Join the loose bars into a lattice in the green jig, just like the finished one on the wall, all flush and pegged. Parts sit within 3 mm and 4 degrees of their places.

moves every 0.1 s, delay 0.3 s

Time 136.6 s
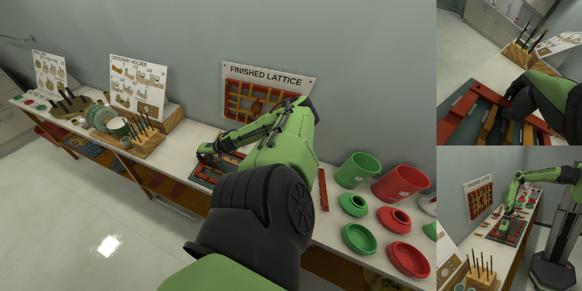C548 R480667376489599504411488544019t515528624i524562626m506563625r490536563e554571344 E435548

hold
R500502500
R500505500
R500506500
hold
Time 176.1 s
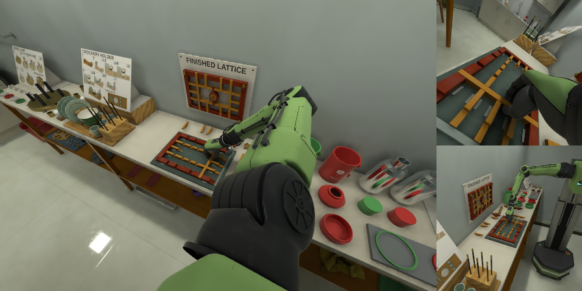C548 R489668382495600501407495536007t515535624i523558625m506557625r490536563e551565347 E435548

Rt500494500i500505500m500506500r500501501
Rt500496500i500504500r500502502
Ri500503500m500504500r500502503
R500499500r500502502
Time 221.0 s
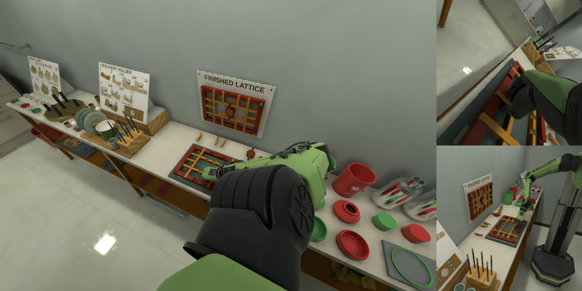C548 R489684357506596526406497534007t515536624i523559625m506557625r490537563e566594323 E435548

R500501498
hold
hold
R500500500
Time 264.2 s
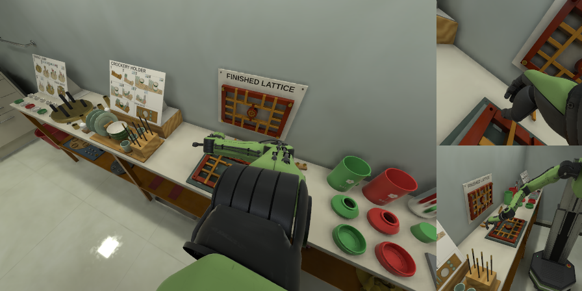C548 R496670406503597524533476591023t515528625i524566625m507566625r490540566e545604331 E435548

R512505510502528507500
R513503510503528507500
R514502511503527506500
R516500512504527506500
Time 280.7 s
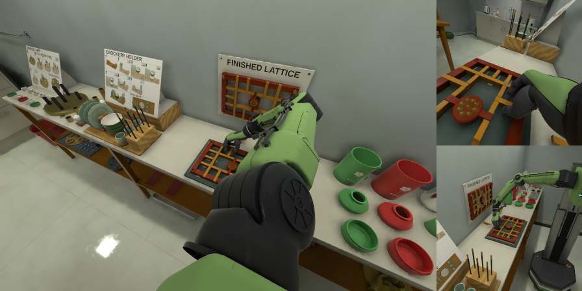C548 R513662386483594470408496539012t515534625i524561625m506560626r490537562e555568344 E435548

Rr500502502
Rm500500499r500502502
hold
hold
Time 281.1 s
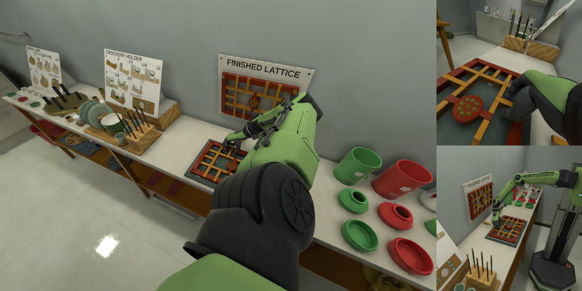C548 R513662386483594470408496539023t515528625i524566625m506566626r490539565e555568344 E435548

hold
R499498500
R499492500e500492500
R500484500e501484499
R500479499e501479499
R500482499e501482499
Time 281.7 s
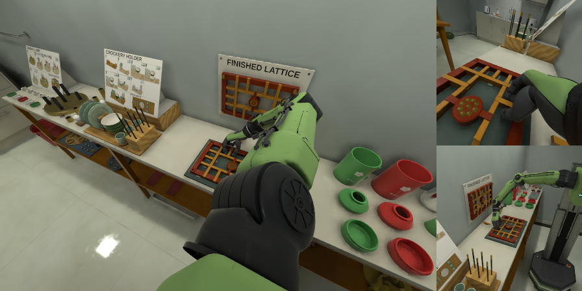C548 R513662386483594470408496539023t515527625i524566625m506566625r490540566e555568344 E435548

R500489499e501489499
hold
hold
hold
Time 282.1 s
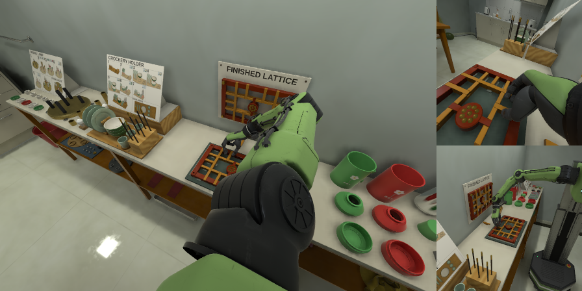C548 R513662386483594470408496539023t515527625i524566625m506566625r490540566e555569344 E435548

hold
Ri500501500
Rt500495501i500507502m500495497
Rt499483502i497520503m499483485
Rt500470500i496529500m499478467
Rt500467497i492530496m500484457
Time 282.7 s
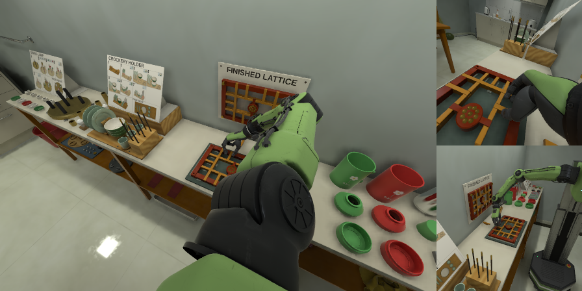C548 R513663386483594470408496539024t515527625i524566625m506566625r490540566e555568344 E435548

Ri494520496m501497470
Rt500488497m501500485
Rm501500495
Rm500499497
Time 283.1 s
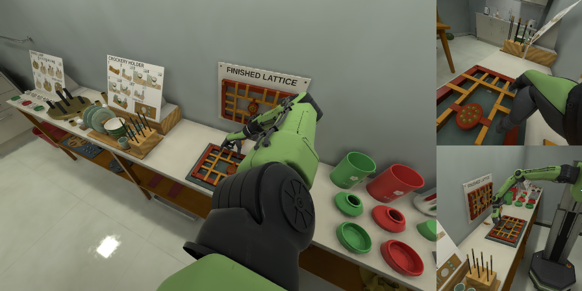C548 R513663386483594470408496539061t515495625i517600625m505543584r490540566e555568344 E435548

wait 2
Rt500504501i499494501
Rt500516502i499485502
Rt500518501i500484501
Rt500514500i500487500
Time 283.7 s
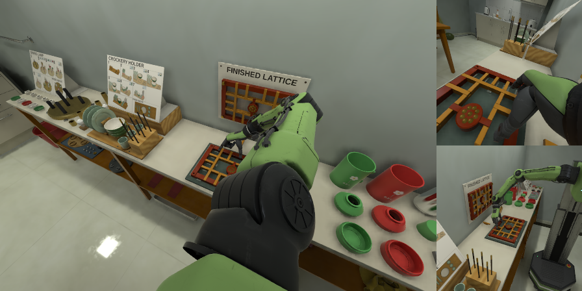C548 R513663386483594470408496539072t515488623i515606624m506543574r490540566e555568344 E435548

Rt500512500i500489500
Rt500515500i500488500
Rt500515500i500488500
Rt500511500i500488500
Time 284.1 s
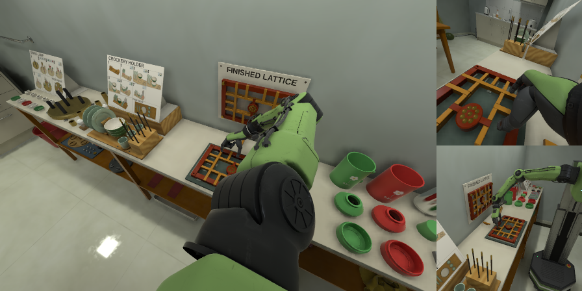C548 R513663386483594470408496539045t515505624i515588625m506543574r490540566e555568344 E435548

Rt500508500i500489500
Rt500507500i500494500
Rt500502500i500495500
Rt500503500
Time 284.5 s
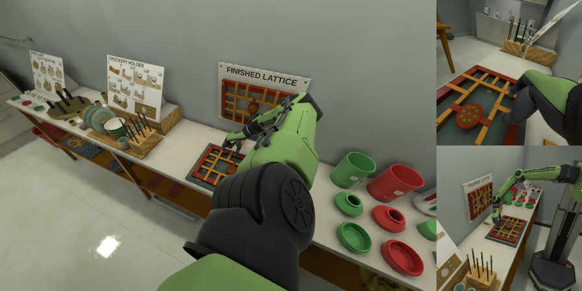C548 R513663386483594470408496539022t515521624i515573625m506543574r490540566e555568344 E435548

Rt501503499i501494499r500500499
Rt501500500i500499500r499500500
Rt500501500
hold
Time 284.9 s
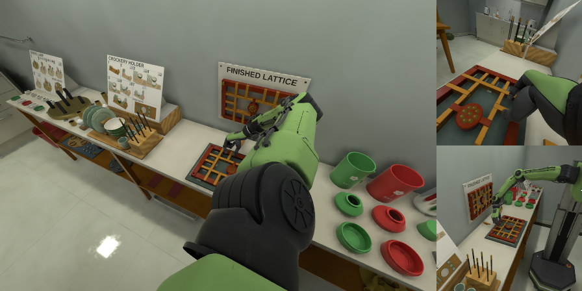C548 R513663386483594470408496539013t515527624i515566626m506543574r490540566e555568344 E435548

hold
Rr501500500
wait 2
R500497500e500497500
R500492500e500492500
R500488500e500488500
R500489499e501490499
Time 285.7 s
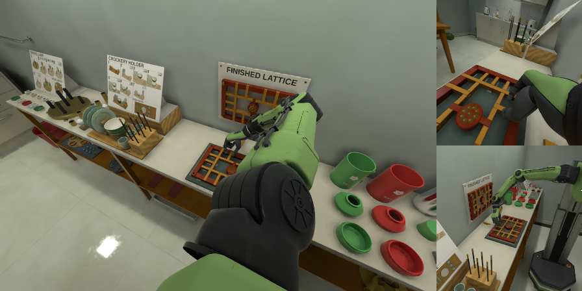C548 R513663386483594470408496539010t515529624i515565626m506543574r490540566e555568344 E435548

hold
hold
hold
hold
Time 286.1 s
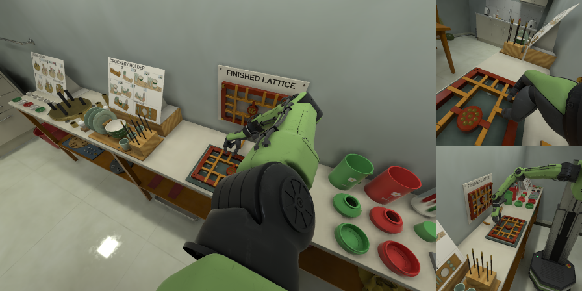C548 R513662386483594470408496539010t515529624i515565626m506543574r490540566e555568344 E435548

hold
R505502508505501498500
R511505517509502495500
R519507527514503492500t500499500
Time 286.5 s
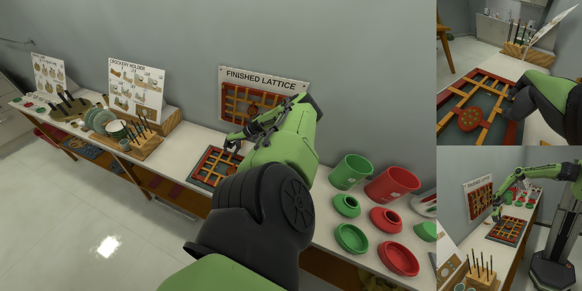C548 R513663386483594470408496539010t515529624i515565626m506543574r490540566e555568344 E435548

R525508534518503490500
R527508536520503488500
R526507534520504488500
R519504524515503491500
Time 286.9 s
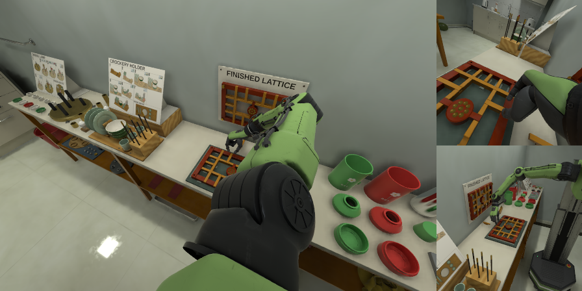C548 R518664393489598482409497541010t515529624i515565626m506543574r490540566e555568344 E435548

R512502514509502495500
R506501507504501497500
R503501504502500499500
R501500502501500499500
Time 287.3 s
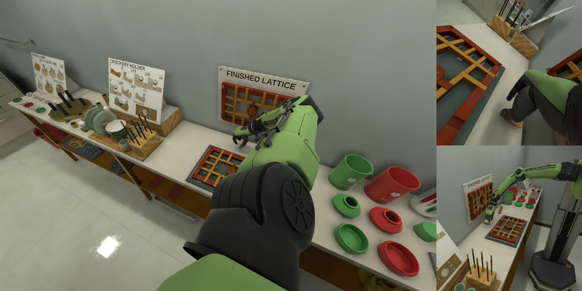C548 R528667407503600508411500545011t515528624i515565626m506543574r490540566e556570343 E435548

hold
hold
hold
R499502500
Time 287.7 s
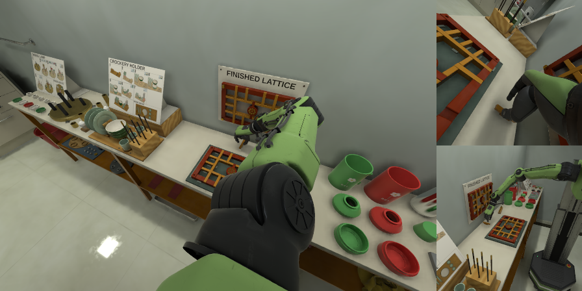C548 R531667409506599512411500545011t515528624i515565626m506543574r490540566e556570343 E435548

R499509500e500509500
R500517500e500517499
R500521500e500522499
R500520501e500521500
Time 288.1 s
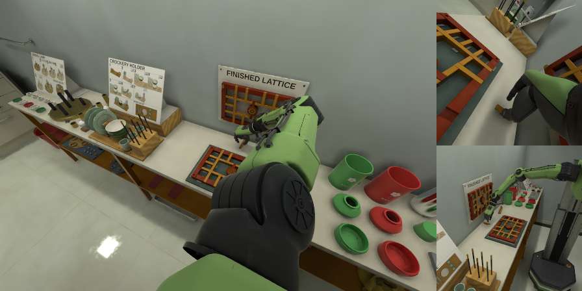C548 R530667409507599512411500545011t515528624i515565626m506543574r490540566e556570343 E435548

R500514501e500515500
hold
hold
hold
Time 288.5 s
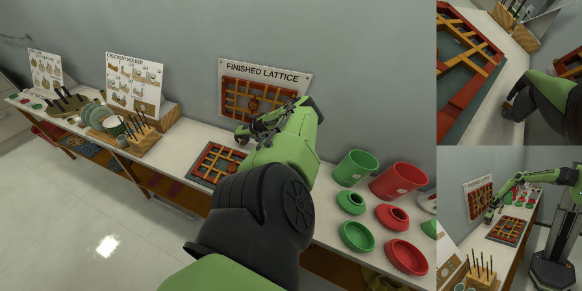C548 R530668409506599512411500545011t515528624i515565626m506543574r490540566e556569343 E435548

hold
hold
Rt500505500i500494500
hold
Ri501493500
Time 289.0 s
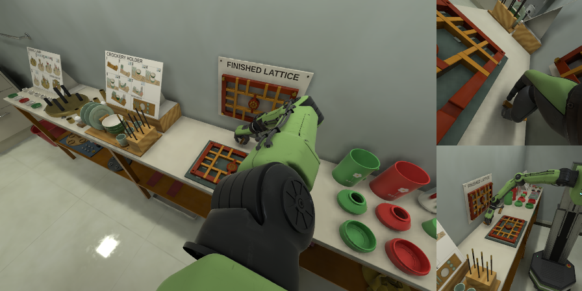C548 R530667410507599512411500545011t515528624i515565626m506543574r490540566e556570343 E435548

Rt500504500i501493500
Rt500504500i501494500
Rt500501500i500497499
Rt501508497i502490496m500500499r500500499
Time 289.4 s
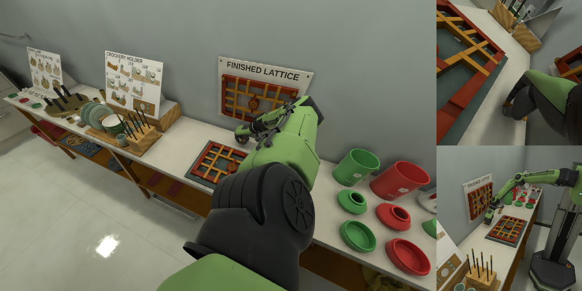C548 R530667410507599512411500545003t515532624i516558626m506543574r490540566e556570343 E435548

Rt502516494i503483493m500500497r500500497
Rt502520492i503481491
Rm500500497r500500497
Rt502519493i503480491m500500497r500500497
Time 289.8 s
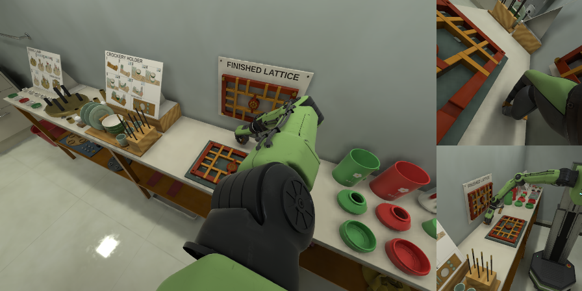C548 R530667410507599512411500545001t515533624i517555626m506543574r490540566e556570343 E435548

Rm500500497r500500497
Rm500500497r500500497
Ri501481492r500498501
Rt505519494
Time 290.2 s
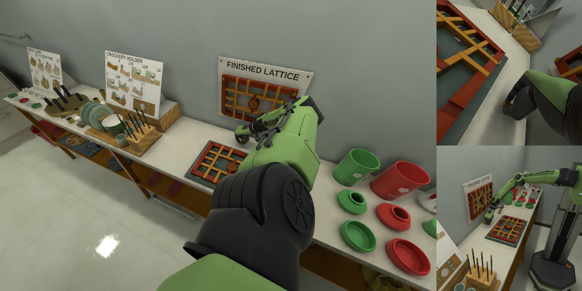C548 R530667409507599512411500545000t515534624i518555625m506543569r490540561e556570343 E435548

hold
Rr500498501
Rt503519493r500498501
Rr500498501
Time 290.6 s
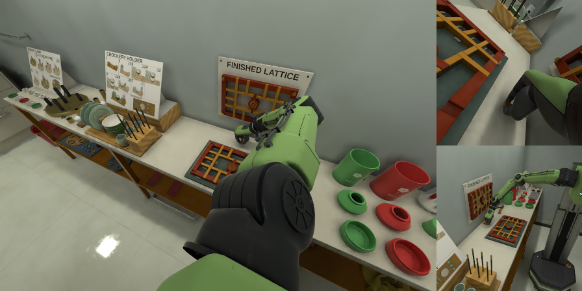C548 R530667409507599512411500545000t514534624i516555626m506543567r490538562e556570343 E435548

hold
hold
hold
hold
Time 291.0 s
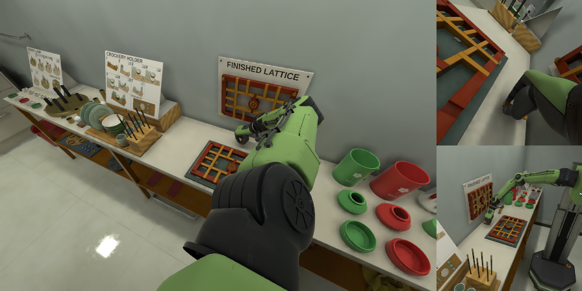C548 R530667409507599512411500545000t515535624i516556626m506543567r490536563e556570343 E435548

R501500498500498500500
R503499495499496500500
R507499492498493500500
R510499489498491499500
R513500486498489499500
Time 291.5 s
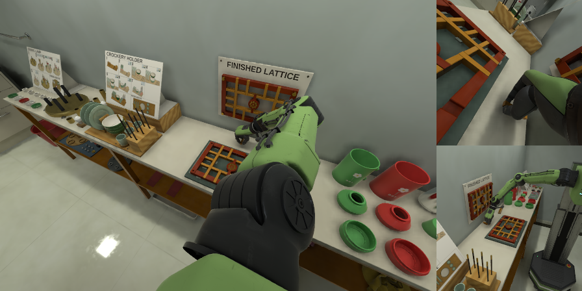C548 R531667409506599512410500544000t515535624i516556626m506543567r490536563e556570343 E435548

R514500485498488499500
R515499484497489499500
R515499484497489499500
R513499485497491499500
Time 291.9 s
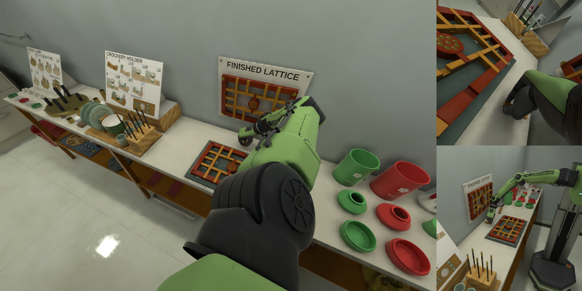C548 R535667404506599510405502531000t515535624i516556626m506543567r490536563e557570342 E435548

R512500487498493500500
R508500490499495500500
R505500493499496500500
hold
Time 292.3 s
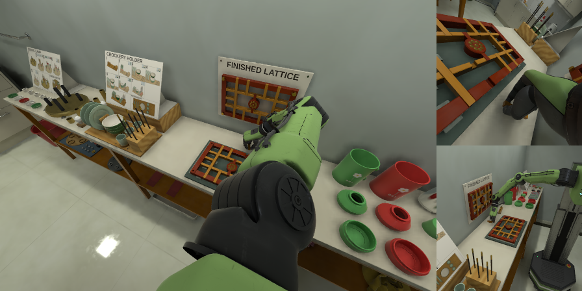C548 R541667398506600507401504516000t515535624i516556626m506543567r490536563e558570341 E435548

R501499499
hold
hold
hold
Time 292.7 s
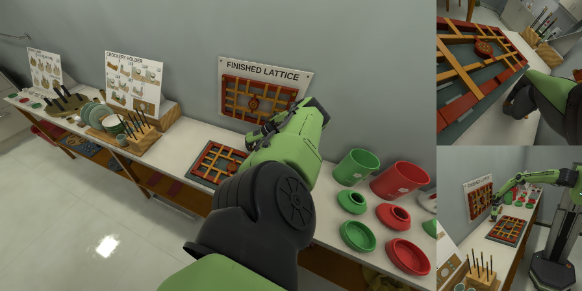C548 R543667396505600506401504512000t515535624i516556626m506543567r490536563e559570341 E435548

Rt501510497i501490496r500499501
Rt501500500i500499500r500500501
Rt500499500i500501500r500501500
Rt500497500i500502500r500501499
Rt500497500i500503500
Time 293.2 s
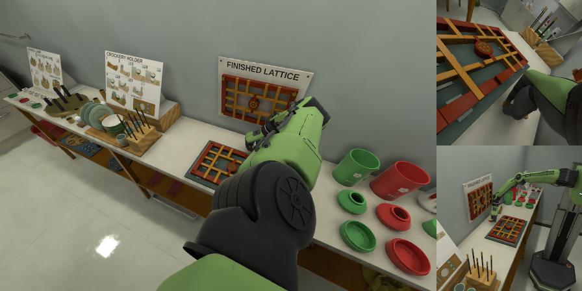C548 R543667396505600506401504512001t515534624i516556626m506543567r490535564e559570341 E435548

Rt500493500i499509500m500500502r500501501
Rt500495500m500499503r500502502
Rt500498500m500499504r500503502
Ri500502499m500499503r500502502
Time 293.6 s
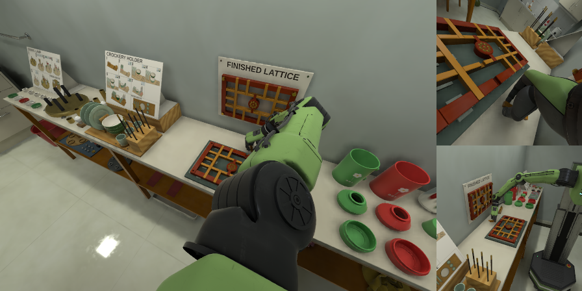C548 R543667396505600506401504512006t514530624i516559626m506543567r490536563e559570341 E435548

Rm500500502r500502501
Rm500501502
hold
Rm500501502
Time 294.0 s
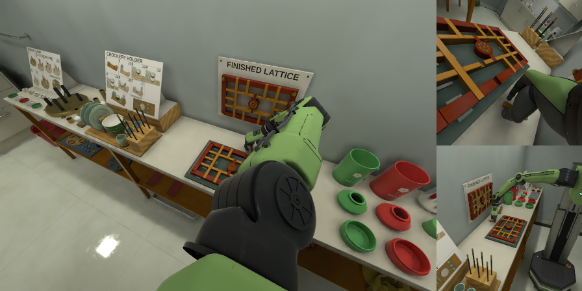C548 R543667396505600506401504512012t514527624i515566625m506542572r490539565e559570341 E435548

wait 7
R500499499
R500495499e500494500
R500488500e500488500
R500482499e500482500
R499477499e499478501
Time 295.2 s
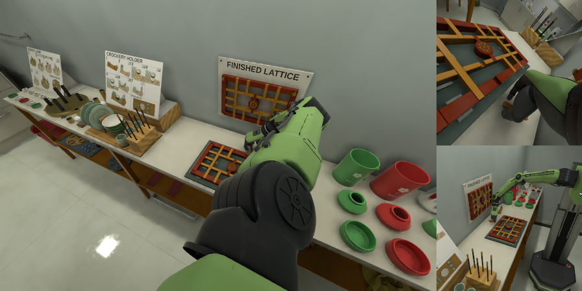C548 R543667396505600506401504512013t514527624i516566625m506544574r490540566e559570341 E435548

R499472499e499476501
R500471499e498475502
R500473499e499476501
R500476498e500477500
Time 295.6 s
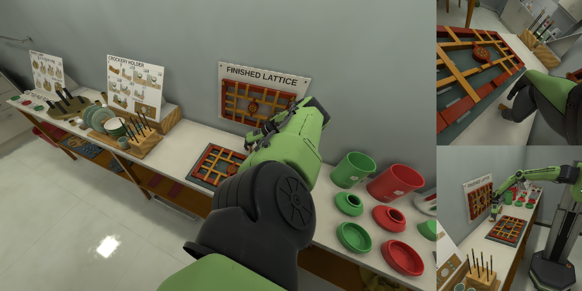C548 R543667396505600506401504512013t514527624i516566625m506544574r490540566e559570341 E435548

R499475498e500477500
R499476498e500477500
R499475499e499477501
R500475499e499477500
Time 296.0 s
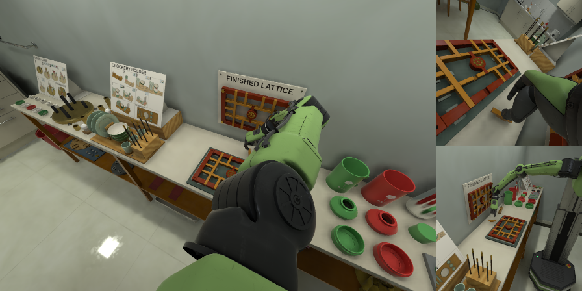C548 R543666396505600505401504511013t514527624i516566625m506544574r490540566e558569341 E435548

R500475499e499477501
R500476498e500477500
R499475498e500477500
R500476498e500477500
